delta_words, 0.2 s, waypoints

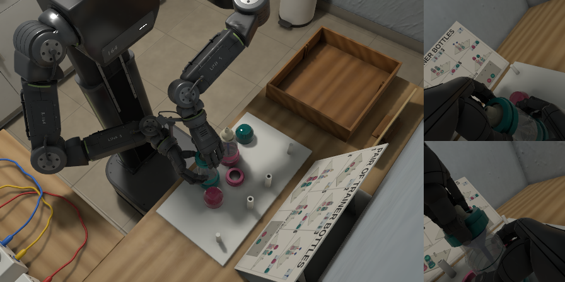R -83 988 514, 94 34 -7, -8 0 -100, 51, tips 13 8 105, 18 71 105, 3 72 105, -11 71 102, -23 67 92. L -79 922 513, 0 100 0, -54 0 84, 52, tips 12 -7 105, 17 -72 105, 4 -72 105, -10 -66 102, -23 -68 92. Base. Camera 1074, -5 85 52, 100 6 0

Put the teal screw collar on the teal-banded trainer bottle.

R right 0 close 15t502541487i499475495m500486497r500493500l500500500 L down 14 tipaway 0 close 14t500482498i499512499m500506499r500500500l500500500 B500500500
